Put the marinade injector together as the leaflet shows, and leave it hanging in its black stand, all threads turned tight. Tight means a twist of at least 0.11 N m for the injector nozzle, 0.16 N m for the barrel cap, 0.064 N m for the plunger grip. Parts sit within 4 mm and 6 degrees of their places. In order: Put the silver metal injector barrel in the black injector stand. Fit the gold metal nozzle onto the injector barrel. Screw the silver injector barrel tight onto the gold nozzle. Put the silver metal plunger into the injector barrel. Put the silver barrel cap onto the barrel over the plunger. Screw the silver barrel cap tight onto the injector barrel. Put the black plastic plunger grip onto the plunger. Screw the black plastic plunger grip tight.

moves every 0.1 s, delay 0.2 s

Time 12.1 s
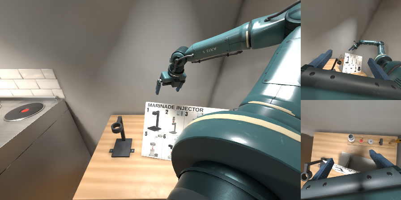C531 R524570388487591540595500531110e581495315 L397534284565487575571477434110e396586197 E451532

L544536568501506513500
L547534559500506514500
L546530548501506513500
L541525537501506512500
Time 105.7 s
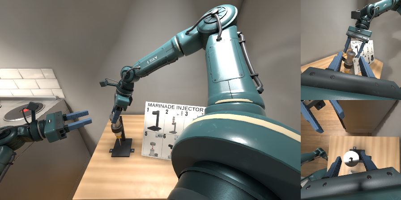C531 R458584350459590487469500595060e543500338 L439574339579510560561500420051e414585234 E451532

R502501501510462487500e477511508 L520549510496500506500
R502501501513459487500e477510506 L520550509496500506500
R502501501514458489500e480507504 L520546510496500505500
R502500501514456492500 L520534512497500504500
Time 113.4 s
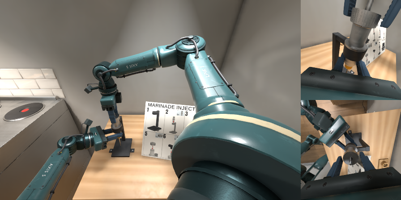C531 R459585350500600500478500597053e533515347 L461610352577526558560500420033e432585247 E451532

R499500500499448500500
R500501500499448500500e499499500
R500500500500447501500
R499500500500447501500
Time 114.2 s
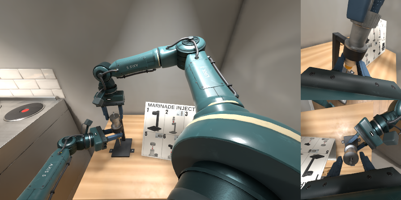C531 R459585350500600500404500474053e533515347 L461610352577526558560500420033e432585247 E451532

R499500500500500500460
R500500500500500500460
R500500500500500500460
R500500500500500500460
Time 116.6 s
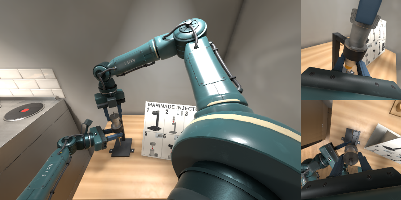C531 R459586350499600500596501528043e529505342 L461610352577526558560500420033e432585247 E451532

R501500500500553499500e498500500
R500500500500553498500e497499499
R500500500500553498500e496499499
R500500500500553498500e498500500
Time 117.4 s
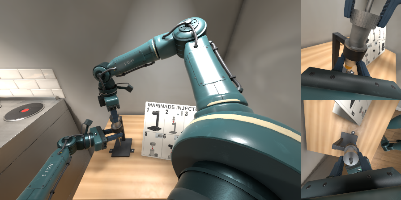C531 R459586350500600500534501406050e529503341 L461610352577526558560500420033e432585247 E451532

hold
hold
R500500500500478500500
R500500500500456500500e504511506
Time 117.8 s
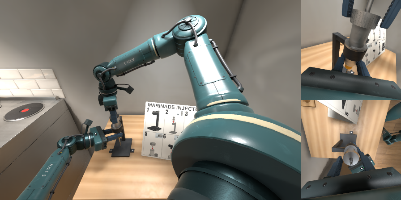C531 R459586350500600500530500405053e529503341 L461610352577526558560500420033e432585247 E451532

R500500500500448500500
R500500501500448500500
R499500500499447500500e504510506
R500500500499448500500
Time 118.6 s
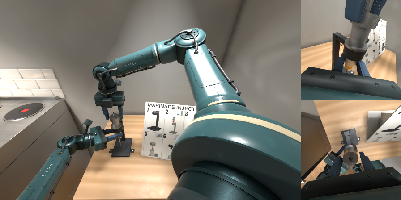C531 R459586350500600500599500513053e531510345 L461610352577526558560500420033e432585247 E451532

R499500500500447500500
R500501500500448500500
R500501500499448501500e500499500
R500500500499447500500
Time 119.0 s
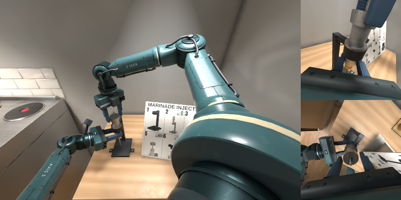C531 R459585350500600500553500585053e532514347 L461610352577526558560500420033e432585247 E451532

R499499500500447500500
R500500500500447500500e500500500
R500501500499448501500
R500500500499448501500
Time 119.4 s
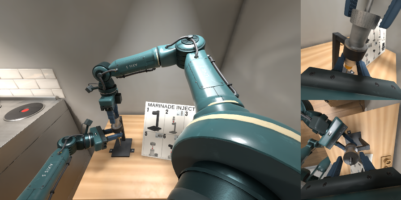C531 R459586350500600500477500597053e532514347 L461610352577526558560500420033e432585247 E451532

R500500501499447500500e500500500
R500500500500447500500
R499500500500447500500
R500500500499448500500
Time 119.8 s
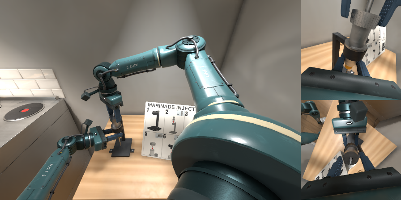C531 R459586350500600500415500553053e533515347 L461610352577526558560500420033e432585247 E451532

R500500501499448500500e499496498
R500501500499451500500
R500500500500469500500
R500500501500489500500
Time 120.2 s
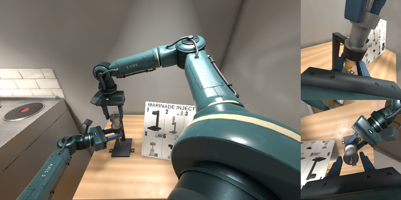C531 R459585350500600500401500488053e532514347 L461610352577526558560500420033e432585247 E451532

R500500500
R500500500500500500460
R500500500500500500460
R500500500500500500460
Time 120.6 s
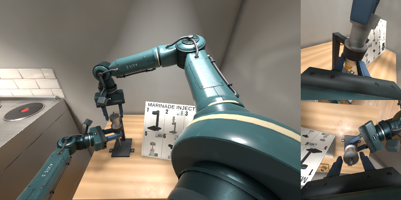C531 R459585350500600500405500470052e532514347 L461610352577526558560500420033e432585247 E451532

R500500500500500500460
R500501500500504500490
R500501500500522500490
R500501500500541500490
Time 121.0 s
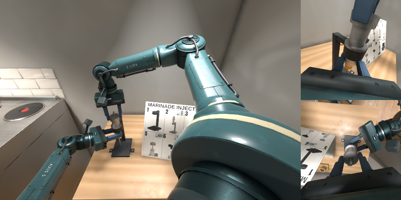C531 R459585350500600500405500470043e532514347 L461610352577526558560500420033e432585247 E451532

R500501500500551500500
R500501500501553500500e498495498
R500501500501553499500
R500501500500552499500
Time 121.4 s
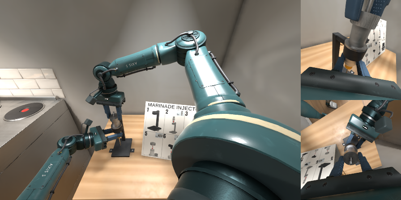C531 R459585350500600500408500539043e532511345 L461610352577526558560500420033e432585247 E451532

R500501500500552500500
R500501500501553500500
R500501500501553499500e496491495
R500501500500553499500
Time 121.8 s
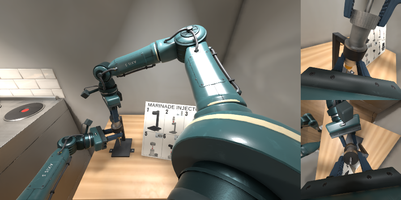C531 R459586350500600500453500588043e531508344 L461610352577526558560500420033e432585247 E451532

R500501500500553499500e498496498
R500501500501552499500e499499499
R500501500501552499500e499498499
R500501501501553499500e499500500
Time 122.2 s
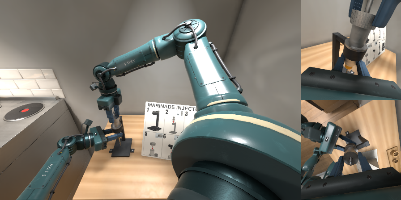C531 R459586350500600499530501595043e529505342 L461610352577526558560500420033e432585247 E451532

R500501501501553499500
R500501501501553499500e499500500
R500501501501552499500
R501501501501552499500e499502501
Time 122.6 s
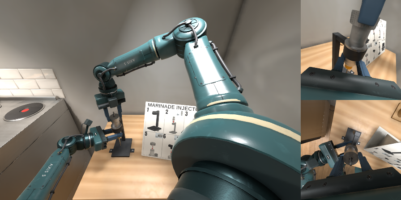C531 R459586350499600499593501538043e530505342 L461610352577525558560500420033e432585247 E451532

R500501501501553498500e499501500
R501501501500553498500e498501500
R501501500500553498500e498499499
R501501500500553499500e497498499
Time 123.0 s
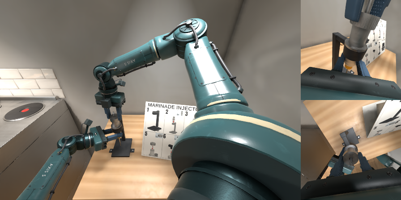C531 R459586350499600500592501462043e530505342 L461610352577526558560499420033e432585247 E451532

R501501500500553499500e498500500
R500501500499549499510
R501501500499531499500
hold
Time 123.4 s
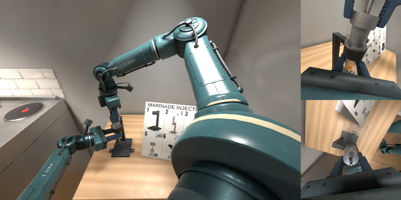C531 R459586350499600500547501412044e530504342 L461610352577526558560500420033e432585247 E451532

hold
R499500500500496500500
R499500500500478500500e502507504
R500499500500459500500
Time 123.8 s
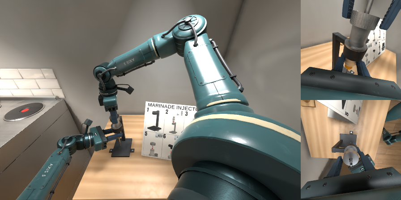C531 R459586350500600500532500405053e529503341 L461610352577526558560500420033e432585247 E451532

R500499501500449500500
R500500500499447500500e504511507
R499501500499448500500
R500501501500448500500
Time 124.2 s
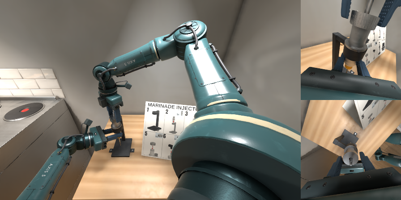C531 R459586350500600500585500447053e530508344 L461610352577526558560500420033e432585247 E451532

R500500500500447501500e504510504
R500500500499447501500
R500500500499447500500
R500500500500448500500e502508504
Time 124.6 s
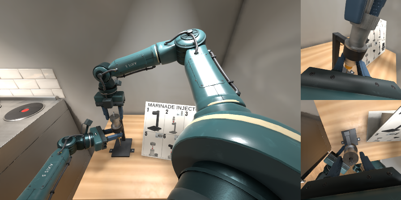C531 R459586350500600499597500523053e532512345 L461610352577526558560500420033e432585247 E451532

R500500500500448501500
R500500500499447501500
R500500500500447500500e499500500
R499500500500448500500
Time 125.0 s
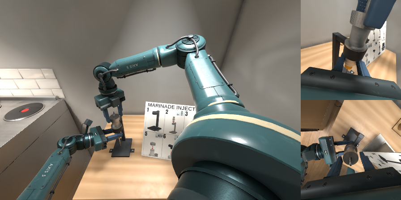C531 R459586350500600500561500579053e533514347 L461610352577526558560500420033e432585247 E451532

R499500500499447500500
R500501501499447500500e500498499
R500500500499448501500
R500500500500448501500
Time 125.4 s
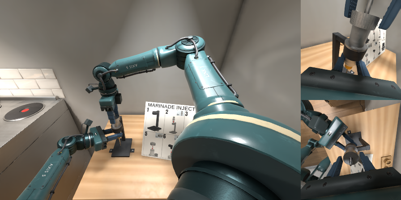C531 R459586350500600500477500597053e532514347 L461610352577526558560500420033e432585247 E451532

R500501500500447500500e500500500
R500500500499447500500
R499499500499448500500
R500500501500448500500
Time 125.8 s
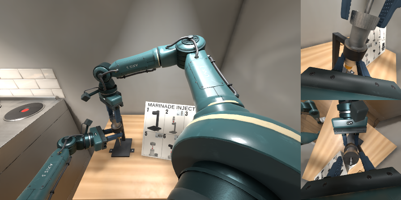C531 R459586350500600500415500553053e532514347 L461610352577526558560500420033e432585247 E451532

R500500500500447500500e499495498
R501501500499451500500
R500500500499469500500
hold
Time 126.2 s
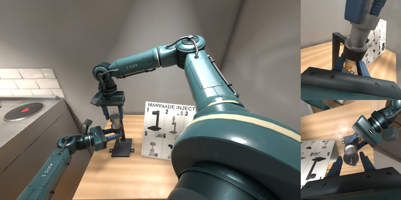C531 R459586350500600500402500479053e532514347 L461610352577526558560500420033e432585247 E451532

hold
R499500500500500500460
R499500500500500500460
R500500500500500500460
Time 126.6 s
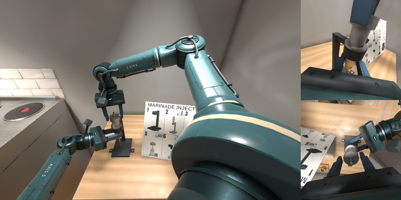C531 R459586350500600500405500470050e532514347 L461610352577526558560500420033e432585247 E451532

R500500500500500500490
R500500500500500500490
R500500500500500500490
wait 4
R500500500500523500500
R500500500501546500500
R500500500501555500500e499493497
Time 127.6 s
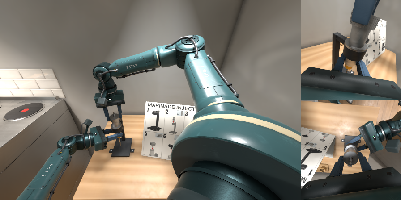C531 R459586350500600500404500473043e532514346 L461610352577526558560500420033e432585247 E451532

R500500500501556500500
R500500500500556500500
R500500500500555499500
R500500500500555499500e497492496
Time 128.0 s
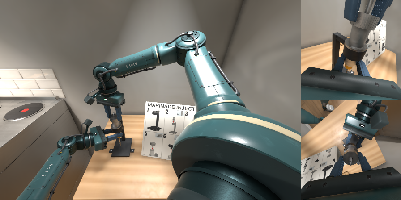C531 R459586350500600500410500543043e532511345 L461610352577526558560500420033e432585247 E451532

R500500500501556499500
R500500500501556499500
R500500500500556499500
R500500500501556500500e500498499
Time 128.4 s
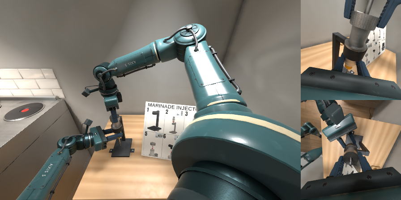C531 R459586350500600500480500598043e529506342 L461610352577526558560500420033e432585247 E451532

R500500500501556500500
R500500501500555499500e501502501
R500500501501555499500e500501500
R500500501501556499500e501502501
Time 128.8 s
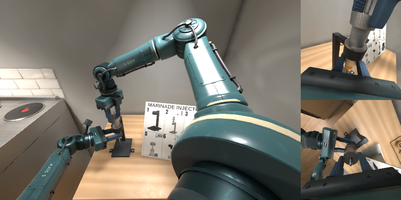C531 R459586350500600500550501586043e529504342 L461610352577526558560500420033e432585247 E451532

R500500501501554499500
R501500501501541499500e497496498
R501500501501528499500e499501501
R501500501500522499500e501505503
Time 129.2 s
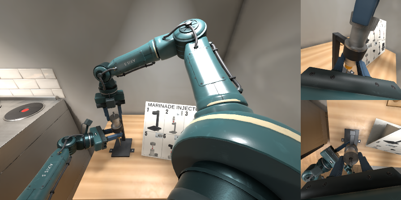C531 R459586350499600499597501523043e529505342 L461610352577526558560500420033e432585247 E451532

R501500501500521499500
R500500500500521498500
R500500500500521498500
R500500500500520499500e498500500
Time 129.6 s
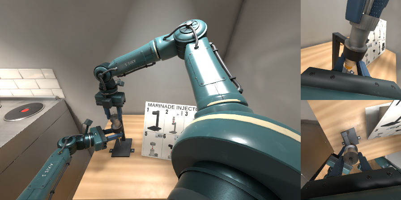C531 R459586350499600500599501485043e530505342 L461610352577526558560500420033e432585247 E451532

R501500500500520499500e502506504
R501500500500521499500
R501500500500521499500
R500500500500520498500e497498498
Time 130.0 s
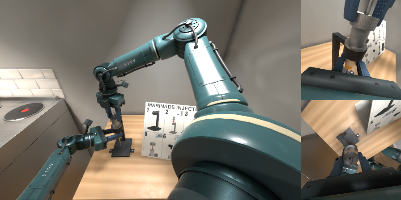C531 R459586350499600500588501452043e530505342 L461610352577526558560500420033e432585247 E451532

R500500500500521498500
R500500500499521499500e498499499
R501500500499520500500e502504503
R500500500500494500500e500500500 L500500500500500500500
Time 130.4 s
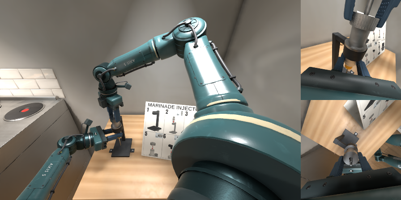C531 R459586350500600501572501431043e529504342 L461610352577526558560499420033e432585247 E451532

hold
hold
hold
hold
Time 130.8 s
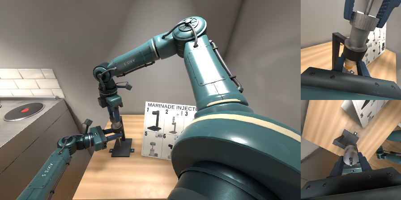C531 R459586350499600500570501428043e529504342 L461610352577526558560500420033e432585247 E451532

R500500500500511500500e502505503
R500500500500520500500e502505503
R500500501500516500500
R500500501500507500500
hold
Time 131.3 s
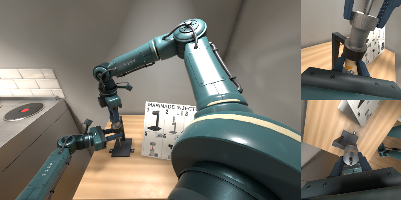C531 R459586350499600500557500418043e529505342 L461610352578526557559499419033e432584248 E451532

hold
R500500500501502500512 L500500501500499500513
hold
hold
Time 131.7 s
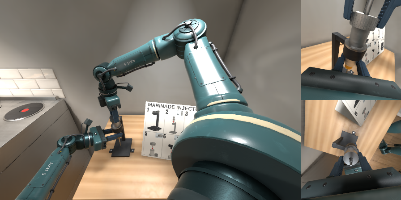C531 R459586350500600500555500417044e529505342 L461610352578526557559499419033e432584248 E451532

R500500500500500500500
hold
hold
R500485500 L487496491
R500471500 L475489482501500500504
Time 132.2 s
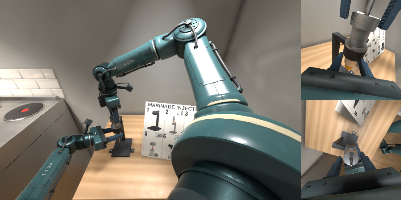C531 R459586350500600501554501416055e529505342 L461610352578526557560499420046e432584248 E451532

R499468499e506492496 L471476480502499498500
R500474500 L475464484503500496500
R500482501 L479456487503500495500
R500489500500500500478 L481453489503500495500
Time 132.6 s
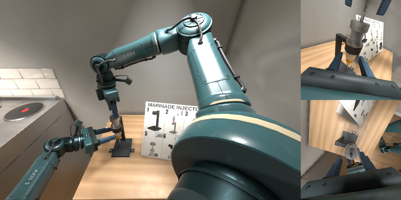C531 R459577350500600501554501416055e531502341 L453604346577524559560500420050e425588241 E451532

R500495499 L482453491504500495500
L483456492504500495500
L486463493503500496500
L489470494503500496500
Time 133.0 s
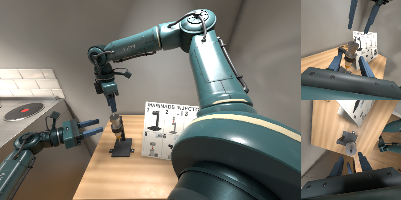C531 R459571350499600501554501416036e532500339 L443582341579515560561500420050e415585235 E451532

L492478496
L495486497501500498500
L498493499
hold
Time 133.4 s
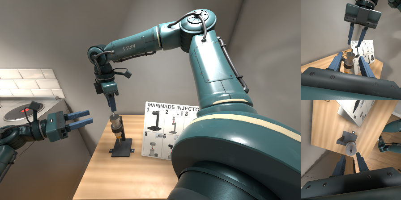C531 R459571350499600501554501416033e532500339 L439571338579510560561500420050e412583234 E451532

hold
L500500500
hold
R501500502
R503500508
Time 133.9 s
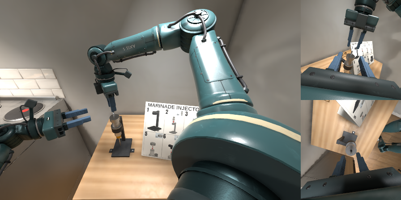C531 R459571350500600501554501416033e532500339 L439570338579509560561499420050e412583234 E451532

R506499515501499501500
R510499522502498503500e511498499
R514499529503498504500e515496497
R520499535504497503500e518498497
